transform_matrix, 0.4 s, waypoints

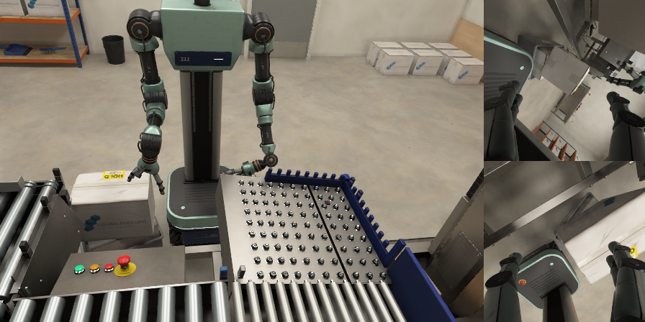R 372 -254 639, -9 -19 -98, -43 -88 21, 126, tips 0 -75 145, 12 74 147, -12 74 147. L 241 103 534, 9 -92 -39, 48 -30 82, 126, tips 0 75 145, 12 -75 147, -12 -74 147. Camera 1452 -63 1613, -77 15 -62, 14 99 7
right matrix: 0.897 -0.434 -0.086 0.372 -0.442 -0.877 -0.187 -0.254 0.006 0.205 -0.979 0.639; gripper: 0.126; thumb: 0.000 -0.075 0.145; index: 0.012 0.074 0.147; middle: -0.012 0.074 0.147
left matrix: 0.872 0.481 0.094 0.241 0.263 -0.297 -0.918 0.103 -0.414 0.825 -0.385 0.534; gripper: 0.126; thumb: 0.000 0.075 0.145; index: 0.012 -0.075 0.147; middle: -0.012 -0.074 0.147

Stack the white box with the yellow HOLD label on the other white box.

right matrix: 0.895 -0.442 -0.062 0.375 -0.445 -0.873 -0.200 -0.254 0.034 0.207 -0.978 0.643; thumb: 0.000 -0.075 0.146; middle: -0.012 0.074 0.146
left matrix: 0.872 0.481 0.094 0.241 0.263 -0.297 -0.918 0.102 -0.414 0.825 -0.385 0.534; thumb: 0.000 0.076 0.145; index: 0.012 -0.074 0.147
